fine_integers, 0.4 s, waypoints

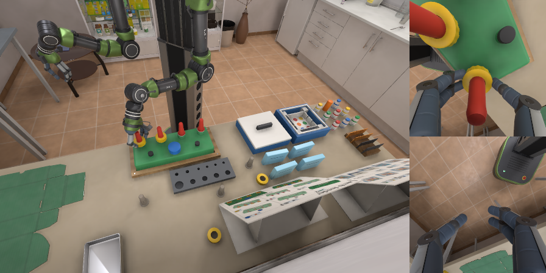R 397 -390 212, 0 0 -100, -37 93 0, 37, tips 0 -28 146, 12 27 147, -12 26 147. L 443 139 95, 0 0 -100, 99 16 0, 43, tips 0 31 145, 12 -29 146, -12 -30 146. Base. Camera 778 655 814, -56 -29 -78, -50 86 4
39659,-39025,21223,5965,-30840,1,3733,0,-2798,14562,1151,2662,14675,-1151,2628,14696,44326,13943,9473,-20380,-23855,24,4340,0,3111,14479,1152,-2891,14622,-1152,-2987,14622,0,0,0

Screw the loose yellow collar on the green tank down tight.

39652,-39046,21220,5964,-30832,-1,3759,0,-2886,14560,1152,2708,14683,-1151,2618,14702,44308,13842,9387,-22472,-22040,-52,2850,0,1295,13968,1152,-1466,14229,-1151,-1696,14337,-2,3,-3
